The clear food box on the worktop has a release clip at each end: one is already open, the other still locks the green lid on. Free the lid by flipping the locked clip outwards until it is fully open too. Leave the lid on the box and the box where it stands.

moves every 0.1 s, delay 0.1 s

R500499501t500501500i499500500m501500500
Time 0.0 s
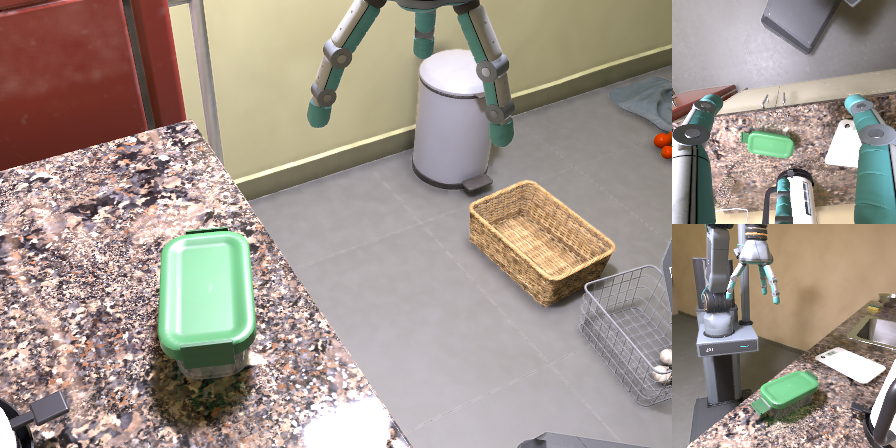C542 R517581380500600500482500402142t500418647i571541647m429541647e596517387

R494501499499502501500t500512500i490494500m510494500
R485505498499506502500
R473510495498510503500t500510499i491495499m509495499
R463515493497514505500t500507499i491495499m509495499
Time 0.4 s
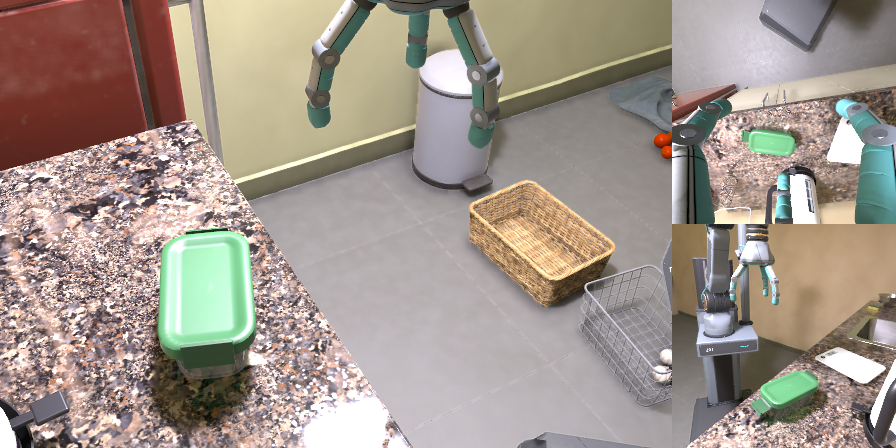C542 R515582379499600499478499402125t500429647i561535647m439535647e594518387

R456518492497516506500t500506500i490495500m510495500
R454520491497517506500t500506500i490494500m510494500
R454521491497517506500t500506500i489494500m511494500
R455523491496517507500t500507500i490494500m510494500
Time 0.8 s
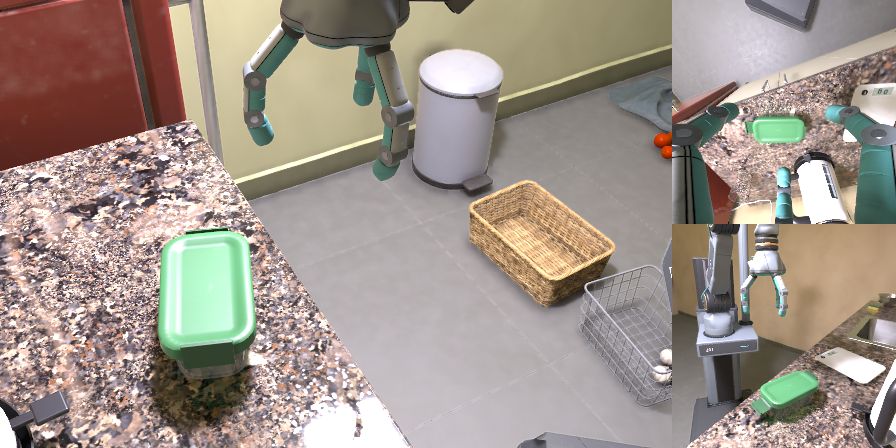C542 R498589376492600497459494409100t500438646i549528647m451528647e581525385

R456525491496518507500t500508500i490494500m510494500
R458527491496518507500t500508500i490494500m510494500
R459529492496518507500t500509500i496497500m504497500
R461532492497517507500t500509500i496497500m504497500
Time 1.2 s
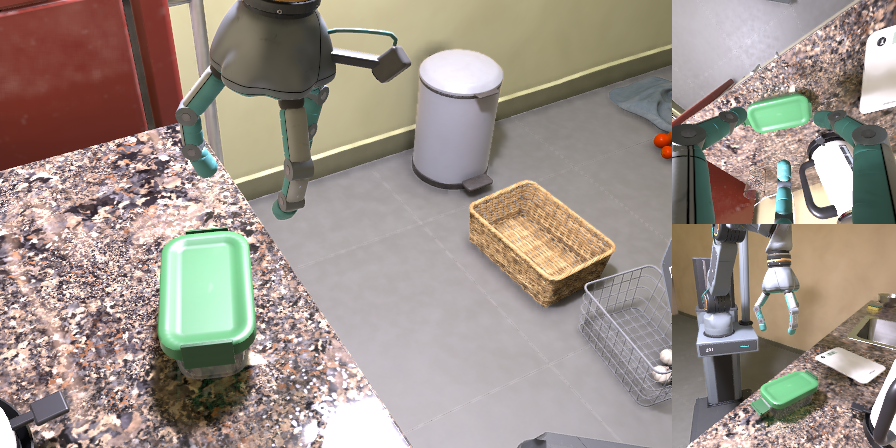C542 R484597373485599495443487419078t500447646i538522647m462522647e573530384

R465533493497517507500t500511500i498499500m502499500
R469534493497516507500t500503500i493496499m507496499
R476531495497514506500t500510498i484491496m516491496
R482526497497511505500t500504499i496498499m504498499
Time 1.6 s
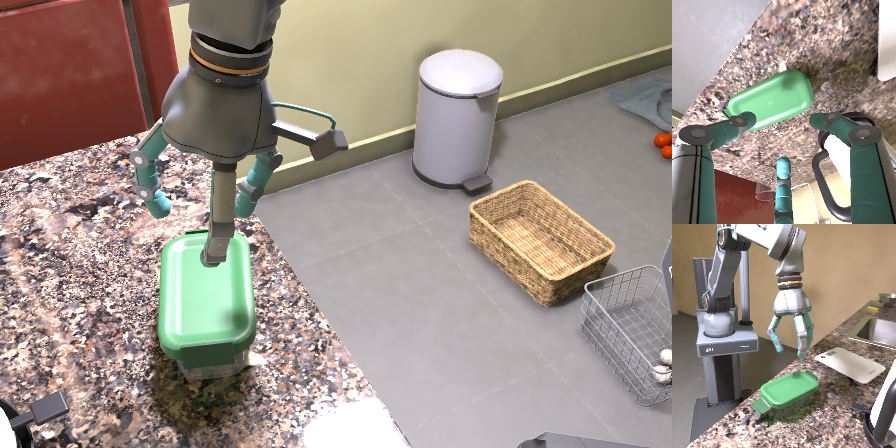C542 R472609371477597496429480432065t500456646i534519646m466519646e565537382

R489518499498507503500t500502500i505503501m495503501
Rt500498501
hold
hold
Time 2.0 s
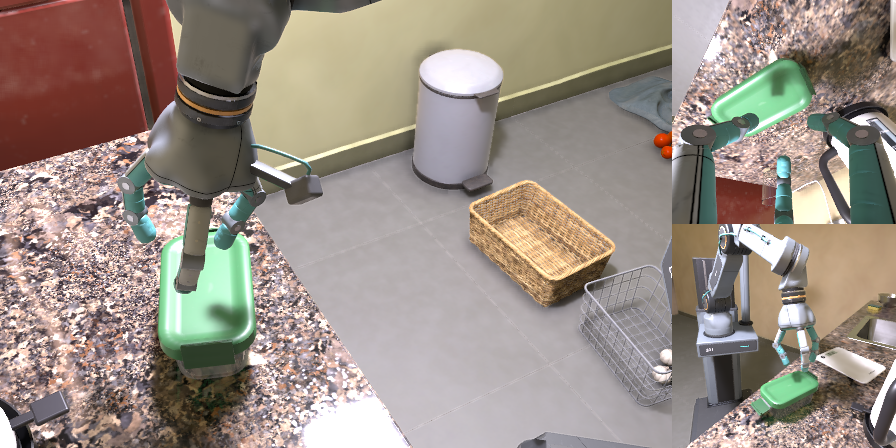C542 R467615370473596496425476439064t500459646i534520646m466520646e561541382

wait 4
R502498501
hold
hold
hold
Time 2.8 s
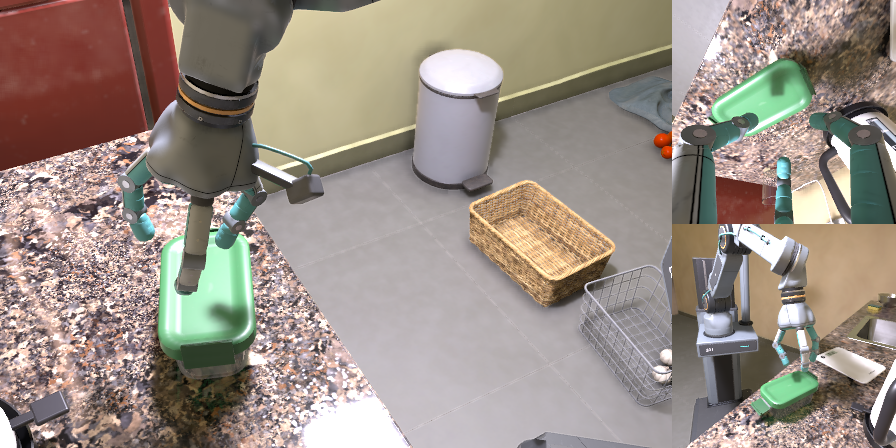C542 R468615370473596496425476438066t500459646i535520646m465520646e562540382

R501501501
R501512501
R502524500
R502530500
R501526500
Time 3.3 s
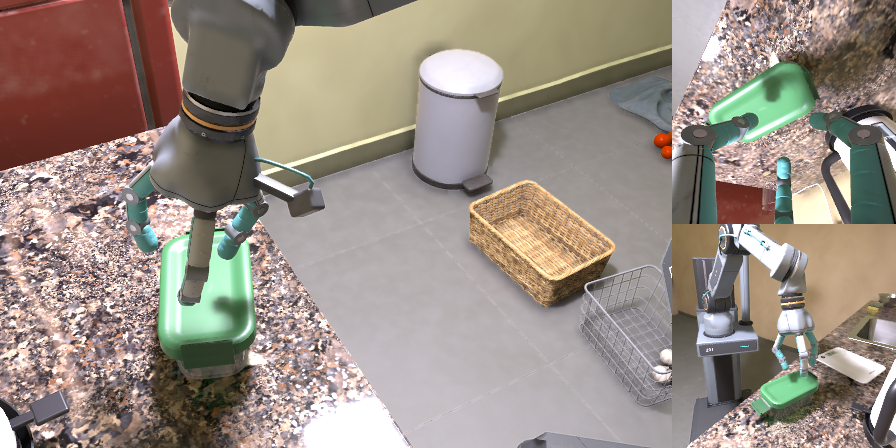C542 R468620370473596496425476438066t500459646i535520646m465520646e561541382

R501518501
R501513501
R501512501
R501513500
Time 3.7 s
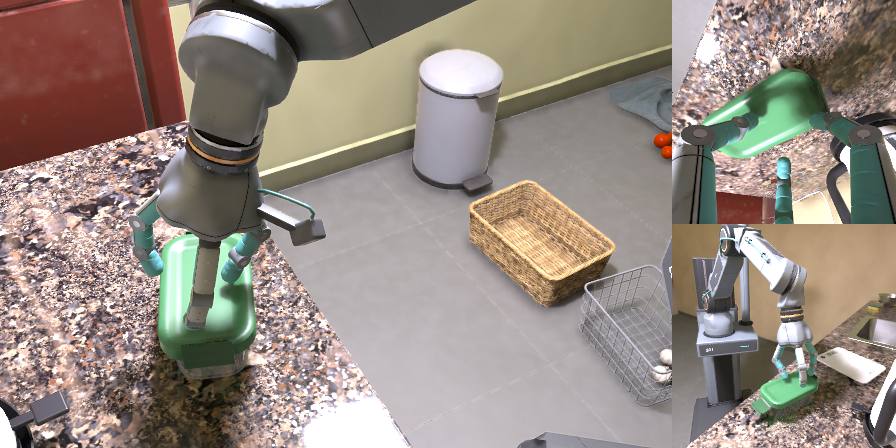C542 R468627370473596496425476438066t500459646i535520646m465520646e560543381

R501510500
R501508500
hold
Rt500497502
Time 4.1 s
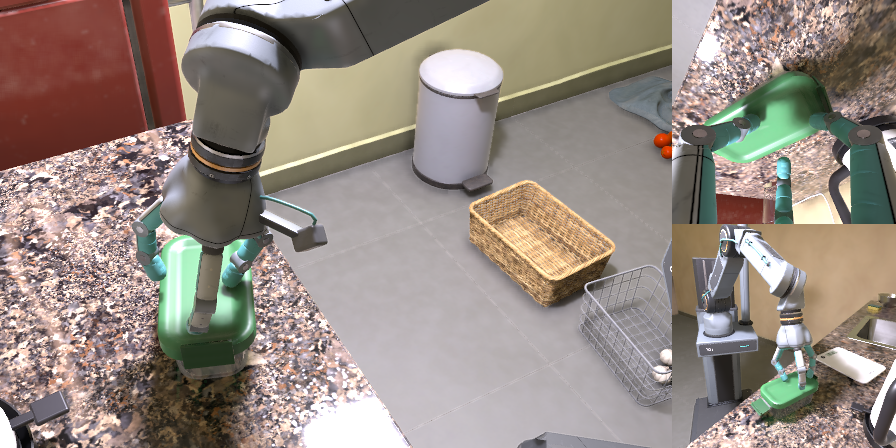C542 R468628370473596497425477438064t500462645i535520646m465520646e559543381

Rt500496502
R499506499499501501500i510506500
Ri515508500
Ri515508500
Rt500496502i513508499
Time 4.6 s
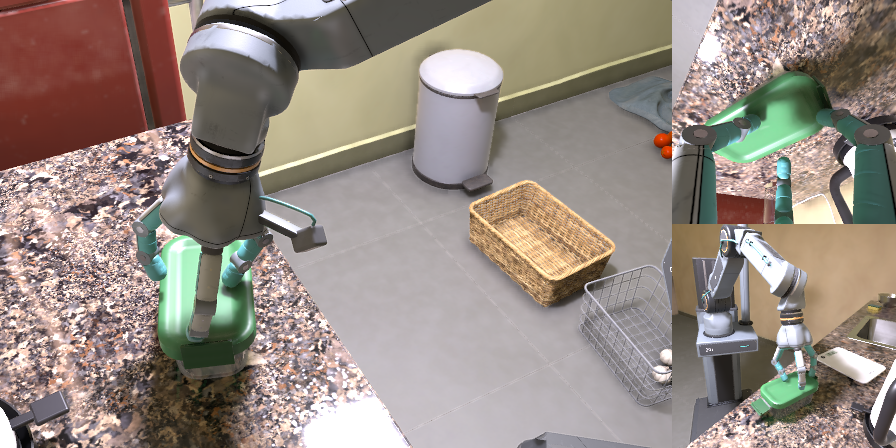C542 R468628370474596497424477439072t500462645i545526647m465520646e559543381

Ri514508498
Ri514509498
Ri514509497
Ri508505499
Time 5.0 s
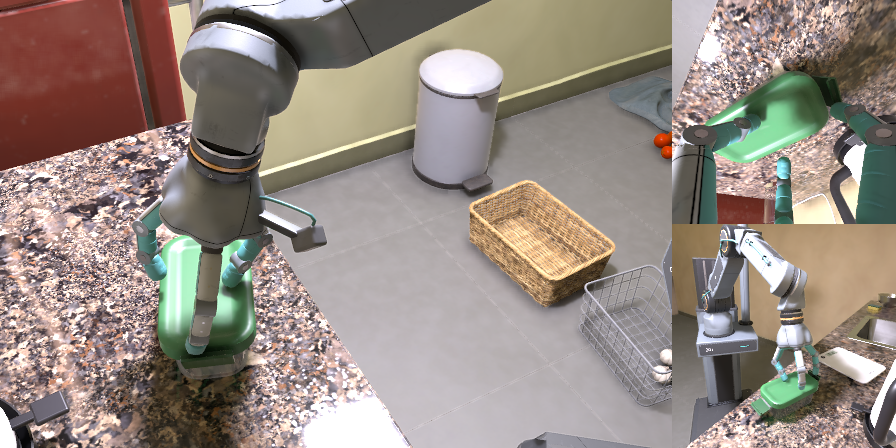C542 R468628370474596497424477439081t500462646i558534645m465520646e559543381

Ri503501501
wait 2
Ri500500501
Ri500500501
hold
R500505499500500501500
R500493497506500502500
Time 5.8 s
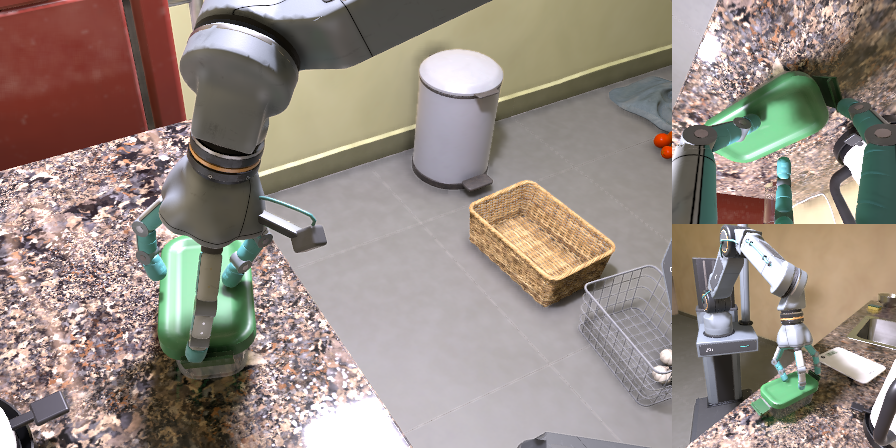C542 R468628370474596497424478439085t500462646i563537646m465520646e559543381

R500482496512499503500
R500479496512500503500
hold
hold
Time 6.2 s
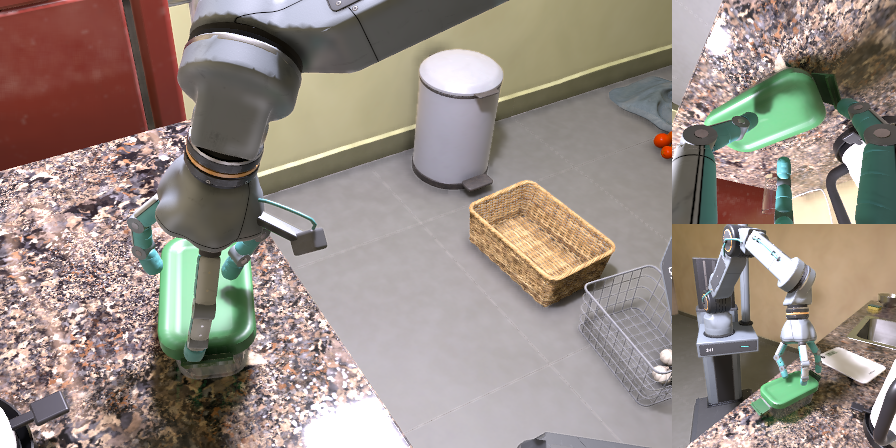C542 R468624369472596507425483436088t500458647i563536647m465520646e560542378

hold
hold
R505499511t500487499i484491500m488507500
R509500520t500475499i495497500m478513500
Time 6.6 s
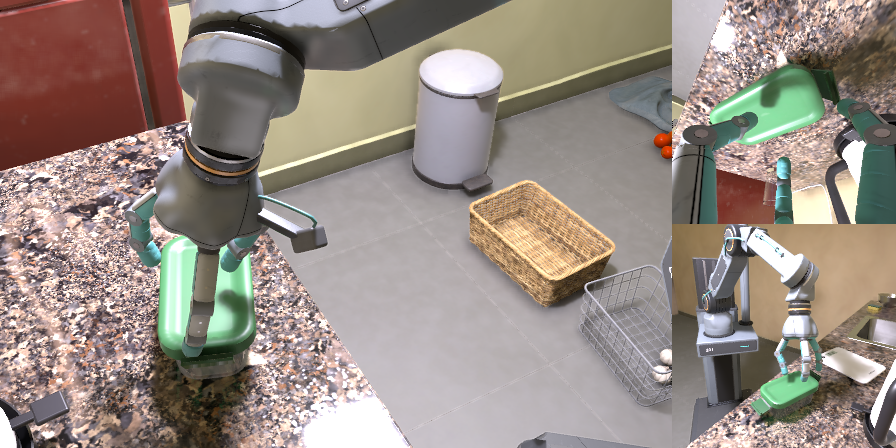C542 R468623369471595509425484436088t500458647i563536647m464521647e561542377

R509504520t500466499i508505500m469518500
R506508510t500473500i516509500m477513500
R503511497i513507500m485509499
R502511489t500494500i505503499
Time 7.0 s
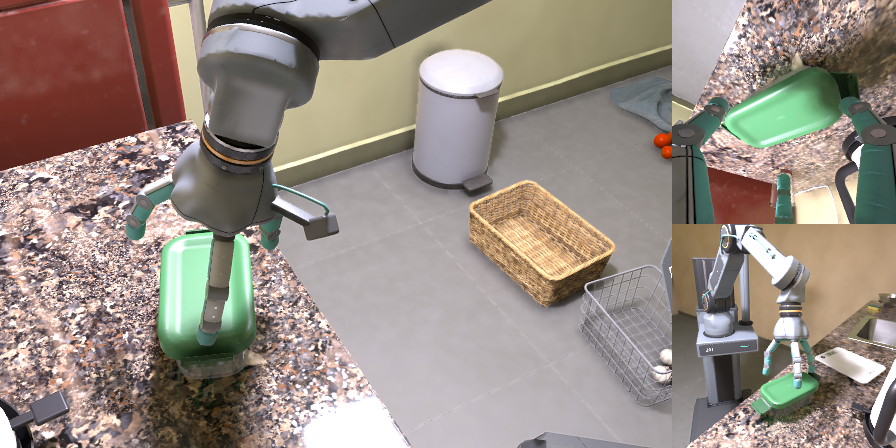C542 R470625374471595509425483436140t500421647i568539647m433538647e563540380

R503511487
R503513489
R502513493
R501512497
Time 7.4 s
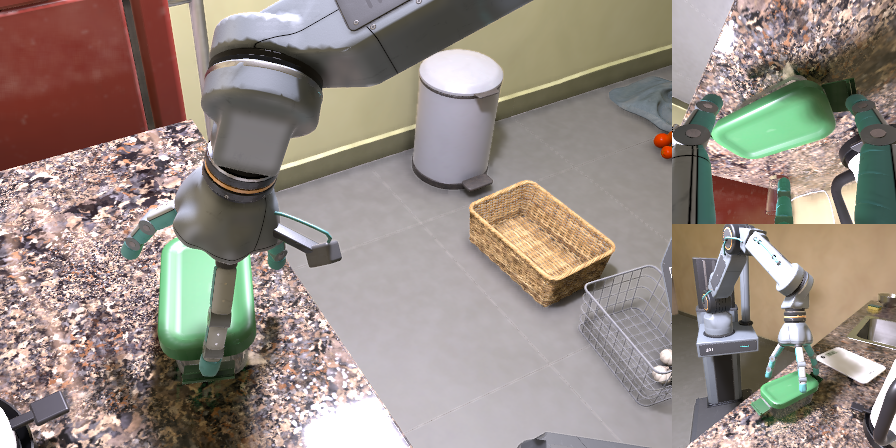C542 R471630370471595509425484436142t500418647i571541646m429541647e561541377

R501508499
hold
hold
R501499501
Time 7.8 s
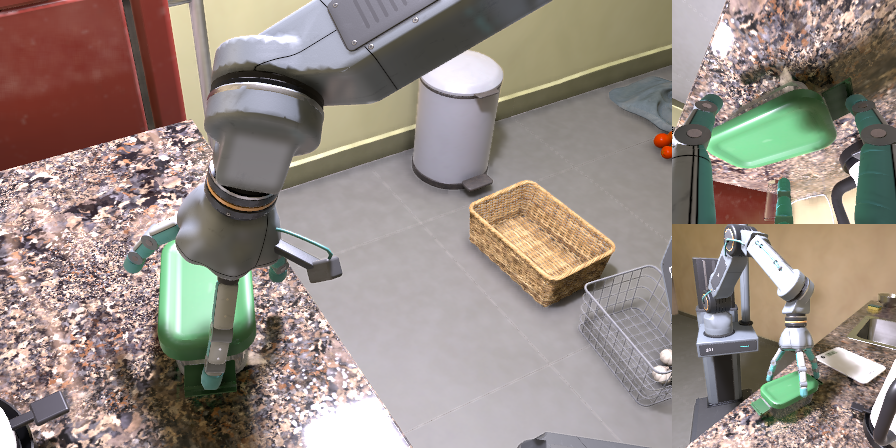C542 R471632370471595509425484436142t500418647i571541646m429541647e561542377

hold
R500497501
R501485499
R502471497
R506455497
R510448500
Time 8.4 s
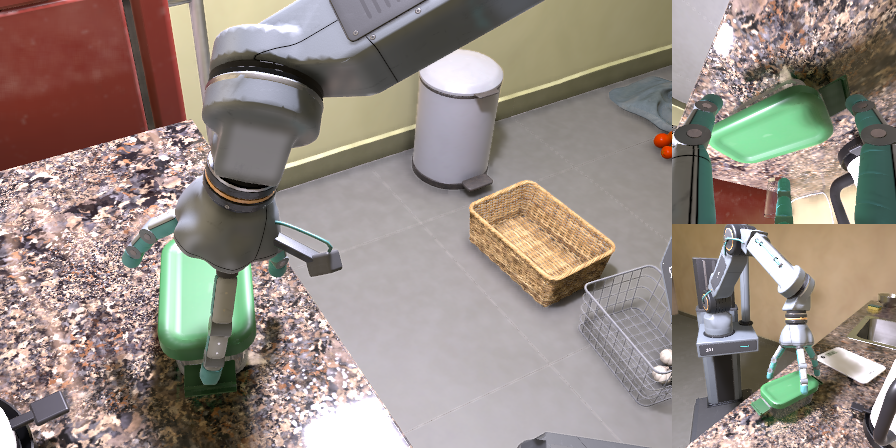C542 R471629369471595509425484436142t500418647i571541646m429541647e562541377

R514449503
R514457504
R511472503
R506486502500500500500
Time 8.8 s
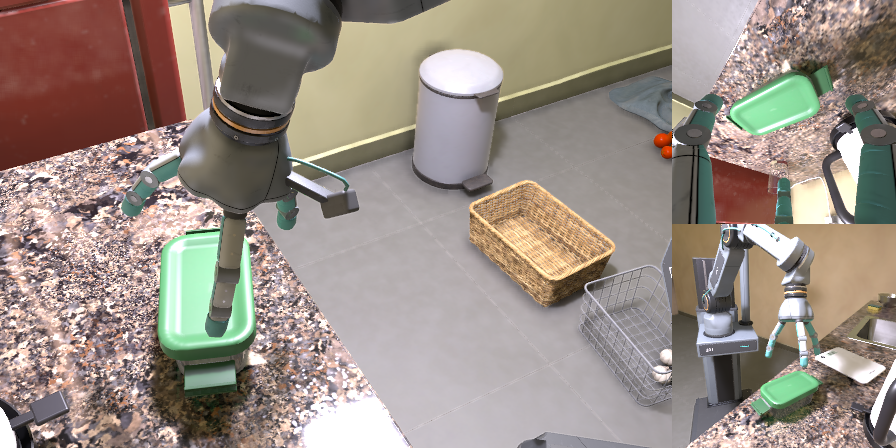C542 R475611370471595509425483436142t500418647i571541646m429541647e570534378

R502496501
hold
hold
hold
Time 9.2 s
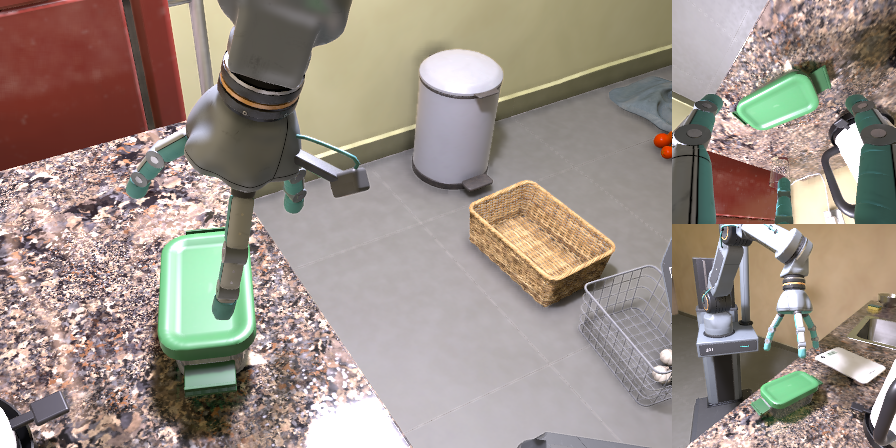C542 R476609370471595509425483436142t500418647i571541646m429541647e570533378

hold
hold
hold
hold
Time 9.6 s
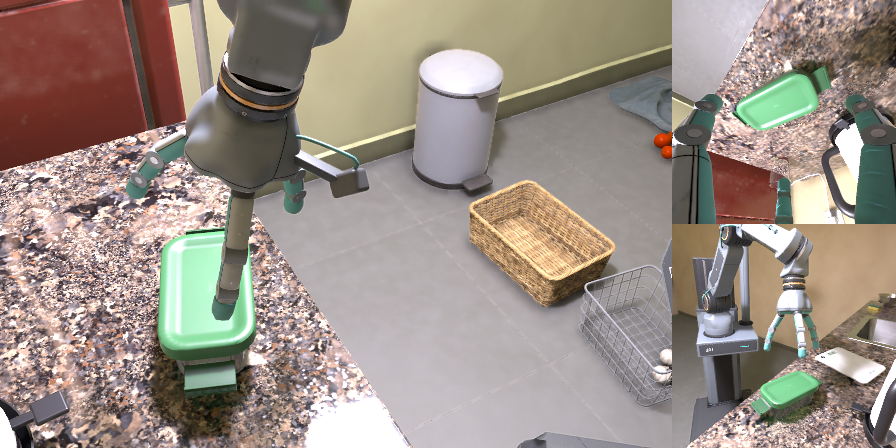C542 R476609370471595509425483436142t500418647i571541646m429541647e570533378

hold
hold
hold
hold
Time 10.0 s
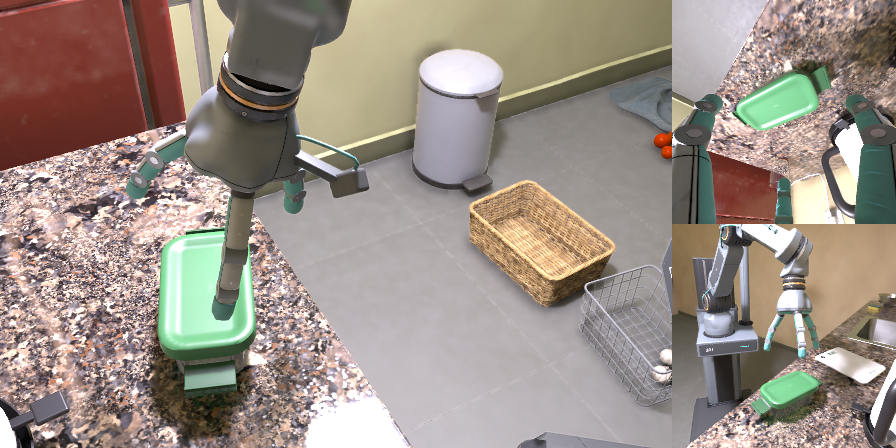C542 R476609370471595509425483436142t500418647i571541646m429541647e570533378

done
